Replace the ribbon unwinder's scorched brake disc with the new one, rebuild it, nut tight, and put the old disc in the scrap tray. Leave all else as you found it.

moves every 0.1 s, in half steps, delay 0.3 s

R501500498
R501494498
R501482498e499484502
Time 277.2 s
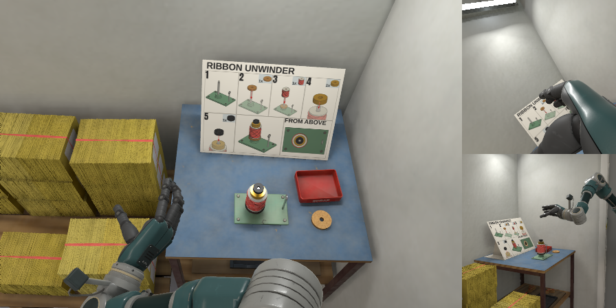C556 R463663333475519595588464531096t515488623i521606624m504606625r487607622l472604602e520621273

R499464497e499466502
R500450496e500454500
R500446496e503452499
R501446498e503452499
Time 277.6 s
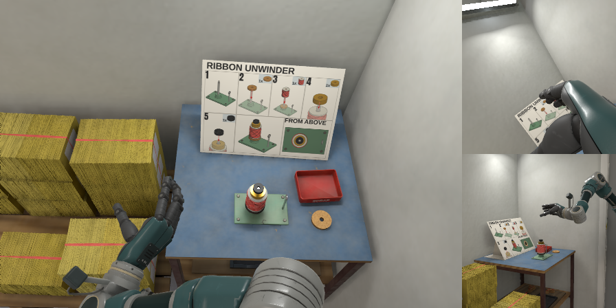C556 R463661333475519595588464531096t515488623i521606624m504606625r487607622l472604602e520620272

R501452498e500456500
R501456498e499458502
R501458498e499458502
R501466498e495462504
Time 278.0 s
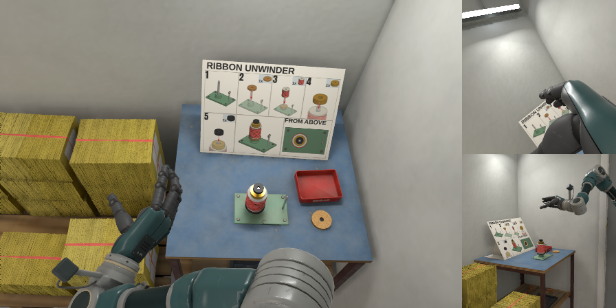C556 R463650333475519595588464531096t515488623i521606624m504606625r487607622l472604602e520610272

R499482497e495478504
hold
hold
hold
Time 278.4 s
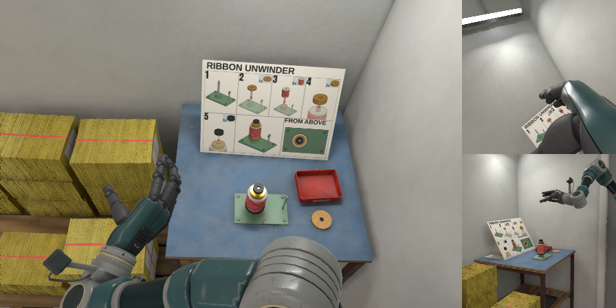C556 R463642333475519595588464531096t515488623i521606624m504606625r487607622l472604602e520601272

hold
R502498496
B502504498
B507513495
B513525490
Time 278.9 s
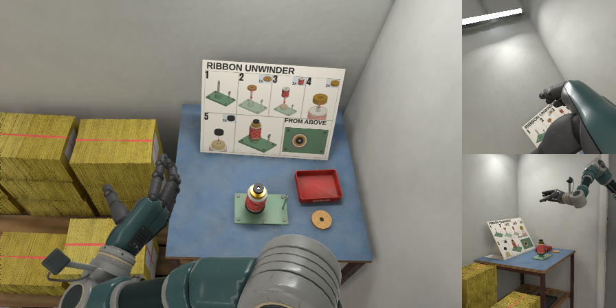C556 R463643333475519595588464531096t515488623i521606624m504606625r487607622l472604602e520600273

B518536486
B523545483
B527552480
B530557478
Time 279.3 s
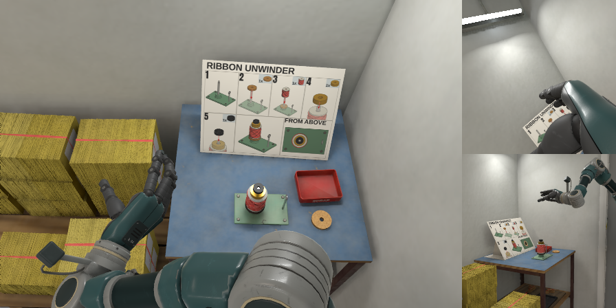C556 R460642336476519595589465529096t515488623i521606624m504606625r487607622l472604602e516600274

B532560476
B532561476
B531559476
B529555478
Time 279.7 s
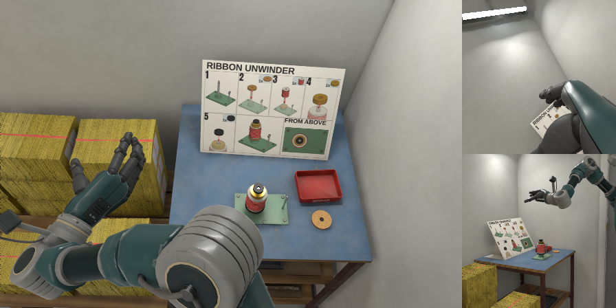C556 R444643347482519597590464524096t515488623i521606624m504606625r487607622l472604602e498600281

B526549480
B521541484
B516532487
B511522492
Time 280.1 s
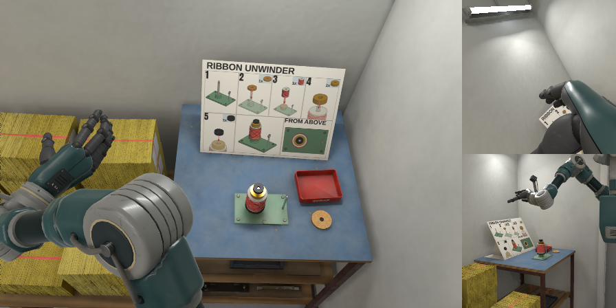C556 R427643361489519598592464518096t515488623i521606624m504606625r487607622l472604602e478600292

B505510496
hold
hold
hold
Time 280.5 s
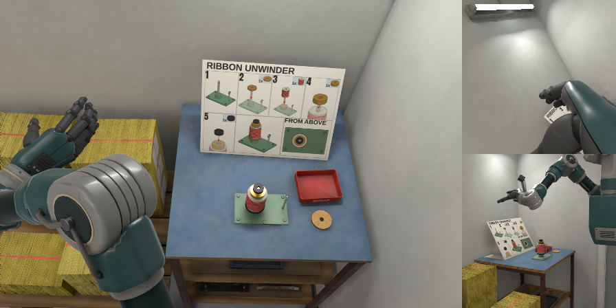C556 R420643368492519598592464515096t515488623i521606624m504606625r487607622l472604602e466600298

hold
hold
hold
hold
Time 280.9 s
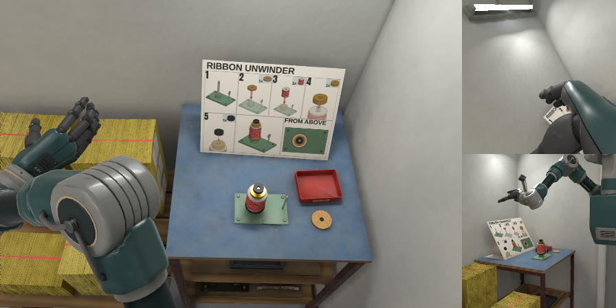C556 R421642367492519598592465515096t515488623i521606624m504606625r487607622l472604602e466600298

hold
R501500498
R501504498496500503500
R504514502492498507500
R507526504485498515500e515504510
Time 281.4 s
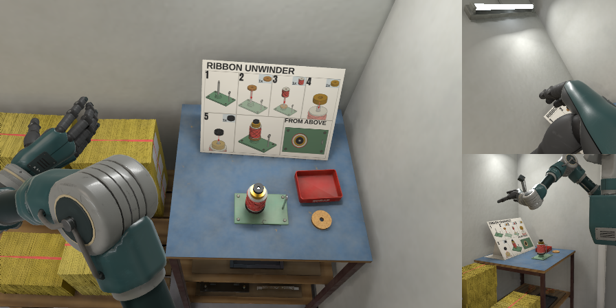C556 R420643368492519598592464515096t515488623i521606624m504606625r487607622l472604602e466600298

R511542506480498521500e520504513
R511554506474498529500e529506517
R510566503467498537500e539508525
R509576496461498545500e549512527
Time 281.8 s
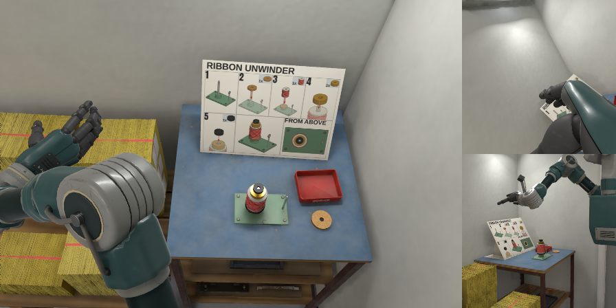C556 R421647368489525596594472518096t515488623i521606624m504606625r487607622l472604602e467601300

R506584488455500553500e554514530
R501590476450504562500e562520532
R493590465446508569500e568524533
R485584451442514578500e576530532
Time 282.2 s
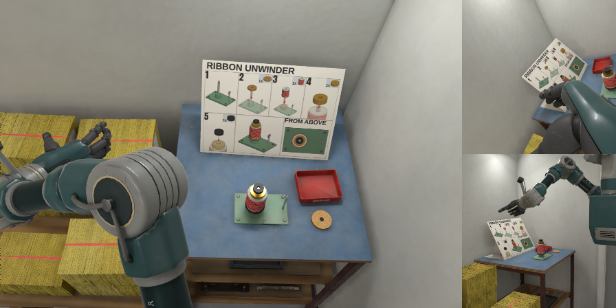C556 R423662368479543588598505522096t515488623i521606624m504606625r487607622l472604602e475602304

R476574438437520582500e583534531
R469556430432526589500e588542530
R462534426430534592500e594548526
R457508426426542595500e597554521
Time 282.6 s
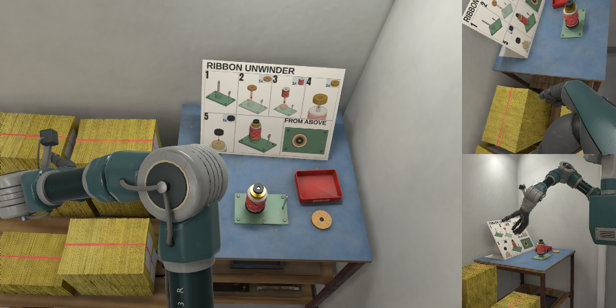C556 R420681360458557571581558501096t515488623i521606624m504606625r488607622l472604602e488607310

R459482431421550596500e600560516
R463456445416556596500e601564509
R475432465413562595500e601566500
R490416488409566593500e598570492
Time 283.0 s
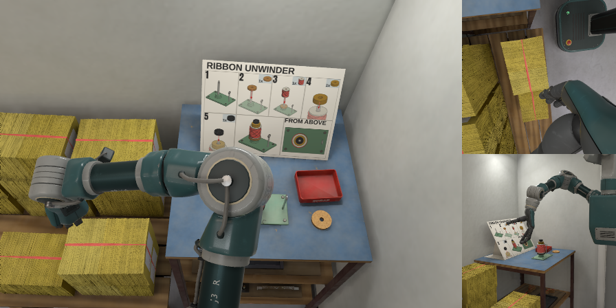C556 R411687345438554557524582449096t515488623i521606624m504606625r488607622l472604602e506615315

R510404512406568591500e598576485
R531404536405570588500e595576477
R556408558404572586500
R581422574405572584500
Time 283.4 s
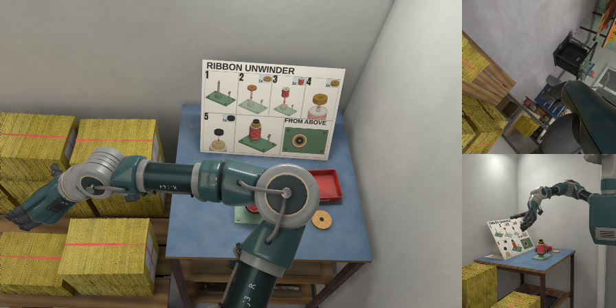C556 R407672339432545558449528418096t515488623i521606624m504606625r488607622l472604602e526627315

R604438585408572583500
R627460590409572581500
R645484590412572578500
R658510582417572574500
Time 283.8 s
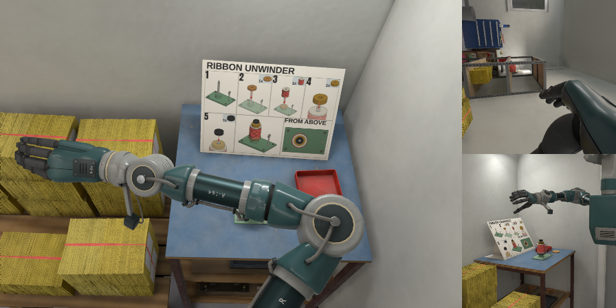C556 R421655352436546562425443465096t515488623i521606624m504606625r488607622l472604602e545639308

R666530567423572571500
R668548550429572567500
R666564532434570563500
R661574511439568556500
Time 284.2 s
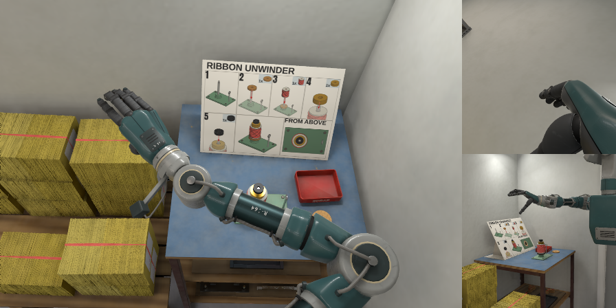C556 R451653370442552563469415542096t515488623i521606624m504606625r488607622l472604602e559651296

R652578493446568548500
R640580478451564542500
R626578466457560536500
R612570457460554529500
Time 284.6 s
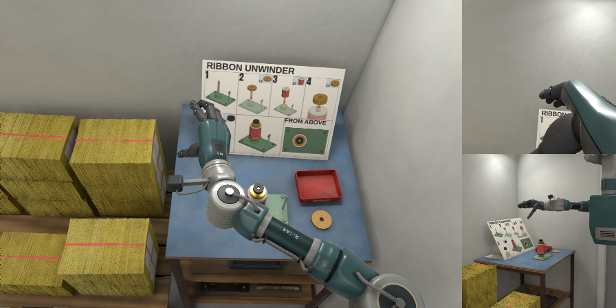C556 R486666375450557565533444576096t515488623i521606624m504606625r488607622l472604602e569658281

R595562450465550525500
R580554449470544518500
R563546452477538515500
R551536459480530512500
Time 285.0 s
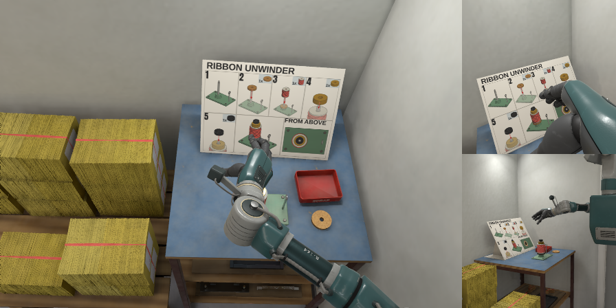C556 R512682368462566565573479565096t515488623i521606624m504606625r488607622l472604602e574661268

R536526465485522508500
R524518474488516505500
R513510484
R504502493497504501500
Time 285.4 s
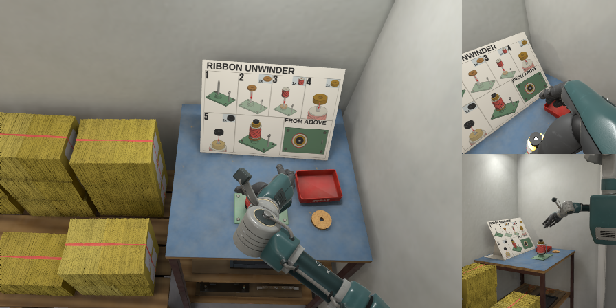C556 R525691359470572562589497546096t515488623i521606624m504606625r488607622l472604602e576660260

hold
hold
hold
hold
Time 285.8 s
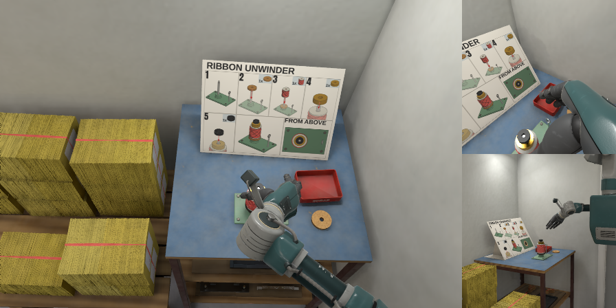C556 R528693356472574561591501541096t515488623i521606624m504606625r488607622l472604602e577660258

hold
R496498498
R495498497
hold
R497498496
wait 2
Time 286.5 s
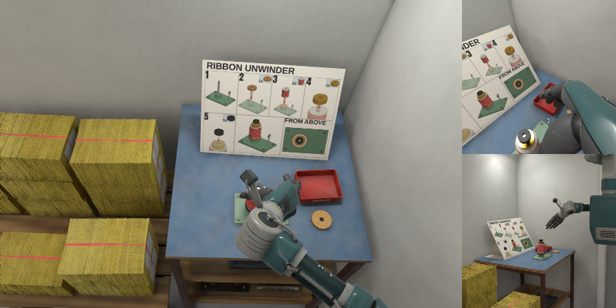C556 R528693356472574561591500541096t515488623i521606624m504606625r488607622l472604602e577660259

hold
Ri501500500r500489501l500498501
Ri502500500m501500500r500458494l502476507
Ri502500500m502500500r502437467l506446496
Rr503452448l507440467
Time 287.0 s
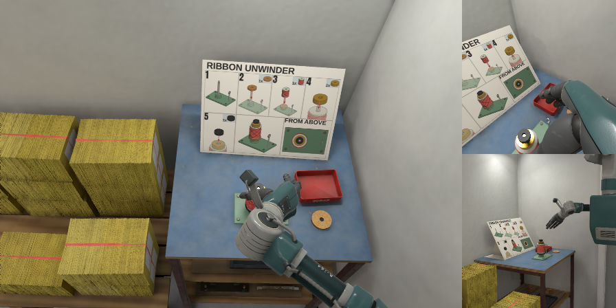C556 R528693356472574561591500541096t515488623i521606624m504606625r488607622l472604602e577660258

Rl504464455
Rl501491467
Rl500501486
Ri500498501r500500495l501501494
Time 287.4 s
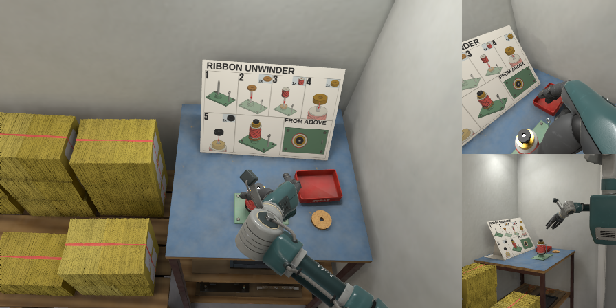C556 R528693356472574561591500541096t515488623i523606624m506606625r489542588l477547595e577660258

R495500504496508498500t500506501i500491501m500494500
R494504512489520494500t500511501i500486501m500488500
R491510522480532492500t500511501i501488500m500488500
R488516528472540492500t500512500i501490500m500488500
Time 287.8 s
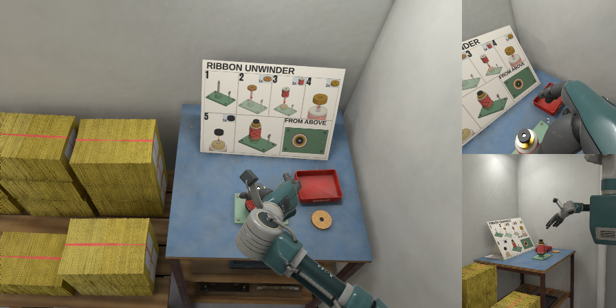C556 R528693356472574561591500541096t515488623i523605624m506606625r490540569l479539561e577660258

R487518529469546495500t500512500i500489500m500488500
R488520528468550497500t500512500i500489500m500488500e440502611
R490524524467550499500t500502500i500501500m500497500e438496598
R489528521466548500500t501515499i499495499m500494499r500501499l500500499
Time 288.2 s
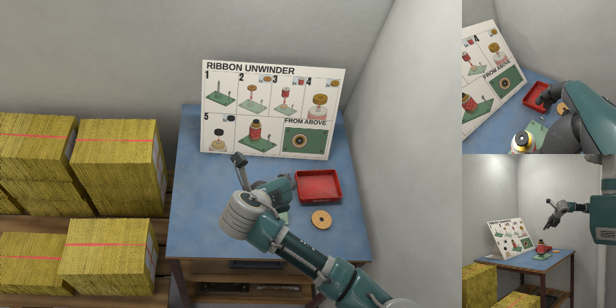C556 R527696360487583555598500522074t515501624i524589626m506592625r490540566l479539559e572662275

R492530520467548503500t500502500i500496500m500497500r500501500l500501500
R494528520469548507500t500504500m500495500l500500501e441436562
R496528516470548509500t500514498i500492499m500492499r500500499l500500499e445448550
R498530512470548514500t502530492i499486497m500486496r500500497l500500497e444470548
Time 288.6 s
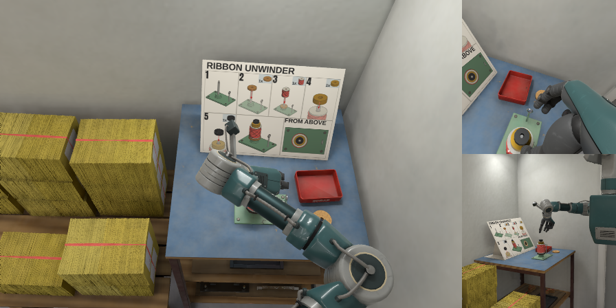C556 R526702364504593535599501487054t515513624i524582625m506582625r490540566l479539559e559661296

R500530509472544515500t500497500i500502500m500501500r500499500l500500501e450486540
R499526506477538513500l500500502e459496531
R499526502486526511500r500500502e471498521
R498530499e483496511
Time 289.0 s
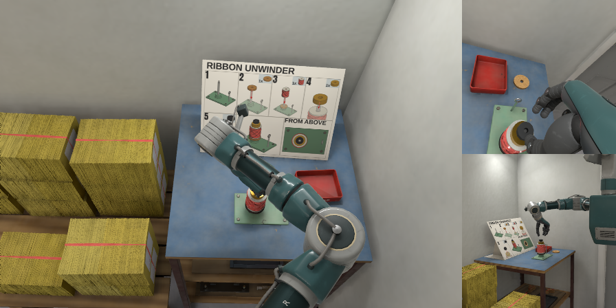C556 R526708367506599512589500454024t516531622i523570624m506571623r490541565l479539558e548651308

R499524497e489494508
Re496500503
R496500498
hold
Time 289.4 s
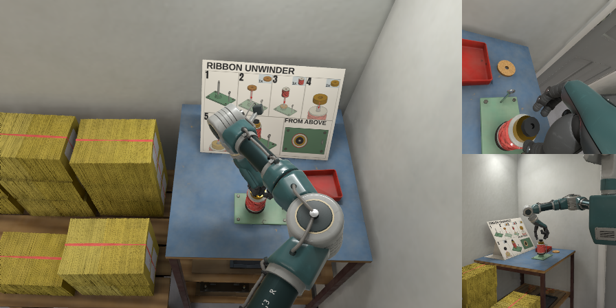C556 R526714368500600500578500438044t515517624i524577625m506577625r490540566l479539560e542649312

Rt500501500
R499500497t500507500i500494500m500495500
R500502500500502500500t500512500i500488500m500489500e495494502
R502502501t500511500i500488500m500489500
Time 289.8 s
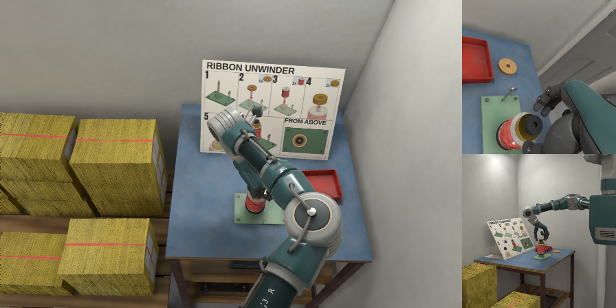C556 R526716368500600500578500438045t515517624i524577625m506577625r490540566l479539560e541649312

Rt500510500m500489500
Rt500506498i499497499m500498499r500500499l500500499
Rt502519494i499491497m500494497r500500497l500500497
R498498499500496500500t503522491i498490496m500492495l501500497
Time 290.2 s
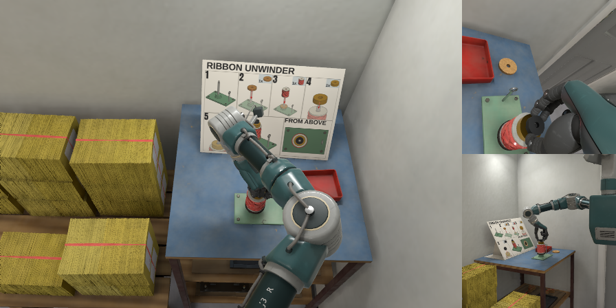C556 R527716369500600500578500437024t515527624i524566626m506567625r490540566l479539560e541648313

R499496497500490500500t503521493r500500497
R499496497501462498500t503522492i498487496m500489496r500500497l501501498
R501496498501424498500t503522493l500500498
R501496498501396498500t502525491i499485496m500489496r500500497l500500498e545476460
R502496501501386498500t499529489i499482495m500489496l500500498
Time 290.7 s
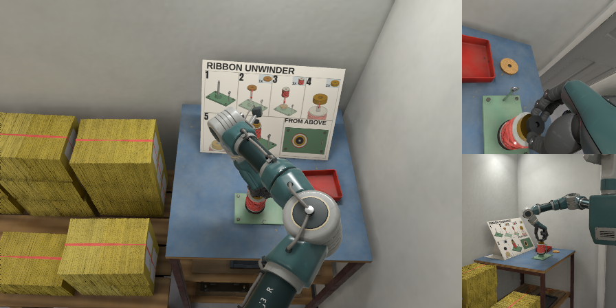C556 R526717369500600500580500440021t515530623i523566625m506566624r491540563l479539557e541648313

R500496504501382498500t495532487i498482494m500489496r499500497l500501498
R500496504501382498500l500501498e565490430
R500496504503382499500t494532486m501490495r500501498l500501498
R502496501503384499500i497484494
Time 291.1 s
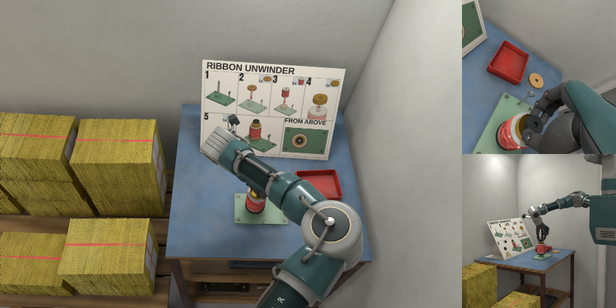C556 R526717368500600499600500498018t523530624i524565625m505562624r491540560l479540554e549644305

R502496501501384498500e561514412
R502496501501386498500m500487494r499501499l500501499
R502496501503396499500
R502496501503410499500
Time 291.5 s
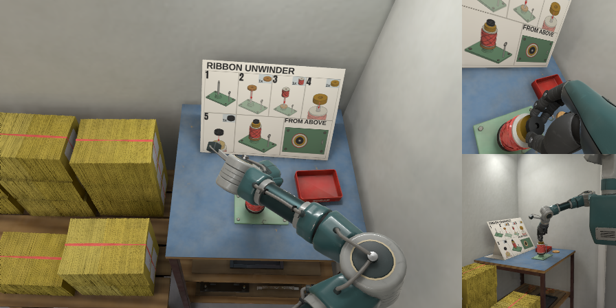C556 R526716368500600499569501572019t516529624i524564625m505564625r490541557l478541552e562644290

R502496501503418499500r500502499e517510468
R502496501503422499500
R501496503502426501500
R503496504502428501500e503526499
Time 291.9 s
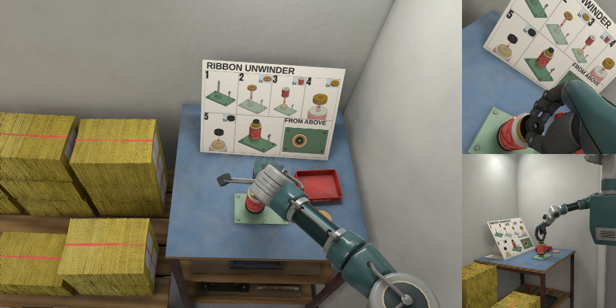C556 R526716368500600499504501600019t516529624i524564625m505564624r490542556l478542551e570648277

R503496504502426501500e498538512
R501496503503422499500e494540520
R500496504503418499500
R499496502502410501500
